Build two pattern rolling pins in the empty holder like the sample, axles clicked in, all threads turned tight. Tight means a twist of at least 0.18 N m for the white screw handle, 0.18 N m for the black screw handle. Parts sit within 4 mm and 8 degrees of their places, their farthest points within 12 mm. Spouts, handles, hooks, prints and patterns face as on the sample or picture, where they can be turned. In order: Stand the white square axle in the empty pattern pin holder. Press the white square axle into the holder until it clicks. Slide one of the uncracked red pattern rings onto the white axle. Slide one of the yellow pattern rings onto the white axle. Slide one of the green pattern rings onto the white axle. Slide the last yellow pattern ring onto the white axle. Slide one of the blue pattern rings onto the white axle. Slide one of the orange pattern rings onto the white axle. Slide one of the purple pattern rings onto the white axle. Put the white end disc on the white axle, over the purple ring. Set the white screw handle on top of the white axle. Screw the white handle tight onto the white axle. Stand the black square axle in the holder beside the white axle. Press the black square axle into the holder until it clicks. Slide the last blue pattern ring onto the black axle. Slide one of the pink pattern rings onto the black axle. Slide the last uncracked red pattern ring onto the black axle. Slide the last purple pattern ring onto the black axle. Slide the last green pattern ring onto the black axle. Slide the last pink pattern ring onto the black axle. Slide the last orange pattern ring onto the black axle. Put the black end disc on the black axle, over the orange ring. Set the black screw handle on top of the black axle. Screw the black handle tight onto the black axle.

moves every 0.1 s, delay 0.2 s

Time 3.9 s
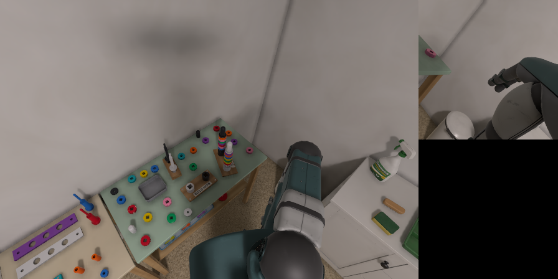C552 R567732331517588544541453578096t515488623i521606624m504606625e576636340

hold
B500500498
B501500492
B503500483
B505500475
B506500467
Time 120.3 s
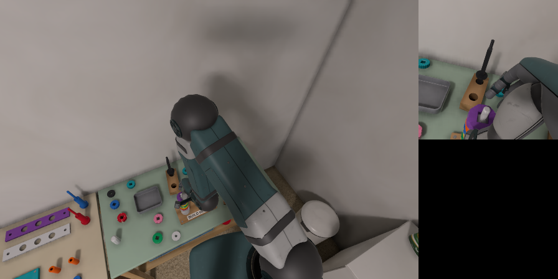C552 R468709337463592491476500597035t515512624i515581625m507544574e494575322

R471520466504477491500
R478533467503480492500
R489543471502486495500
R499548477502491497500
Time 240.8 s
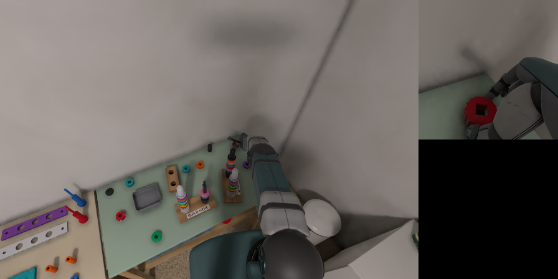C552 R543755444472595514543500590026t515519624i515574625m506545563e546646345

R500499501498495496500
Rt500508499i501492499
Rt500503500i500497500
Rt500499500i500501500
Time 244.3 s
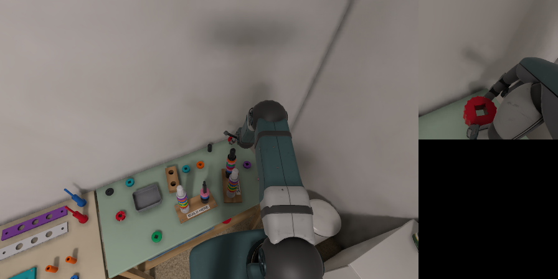C552 R531721426462590522549500587025t515519624i515574625m506544564e540597347

R475463466500495500500
R474467462499495500500
R474471459499495500500
R474477455499494500500
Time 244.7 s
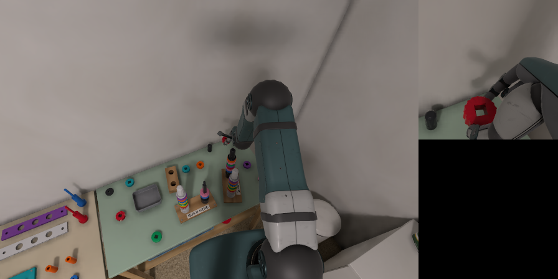C552 R522705410461590519543500590026t515519624i515574625m506544563e535577340

R474483452499494500500
R475489450499493500500
R476493449500493500500
R476496449500493500500
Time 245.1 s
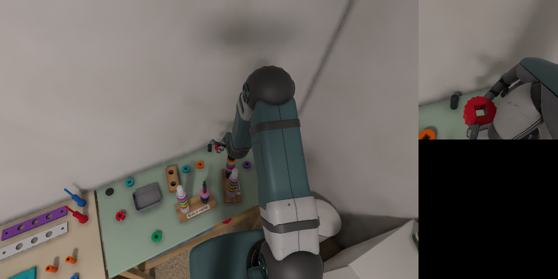C552 R512696389459590515535500594026t515519624i515574625m506544563e530565332

R476497449499492500500
R476496449499491500500
R477497451500491501500
R481503459500492501500
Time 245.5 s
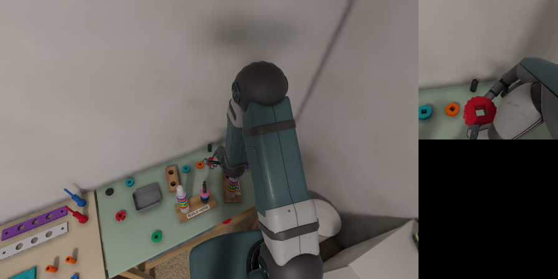C552 R503694367458590510523500597026t515519624i515574625m506544563e523561326

R486510470499494500500
R491513484499496500500
R495513493
R498509498
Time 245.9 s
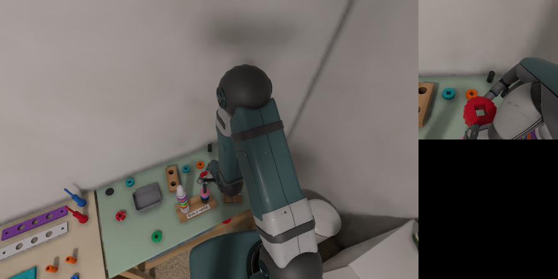C552 R497698354457590506515500599026t515519624i515574625m506544563e517564327

hold
hold
hold
R501506500500502502500
R502513499501504504500
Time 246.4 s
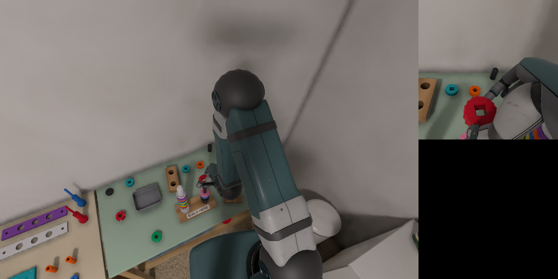C552 R497700353457590506514500599026t515519624i515574625m506544563e516566328

R502520500
R501525500500501501500
R500527500
R500529500
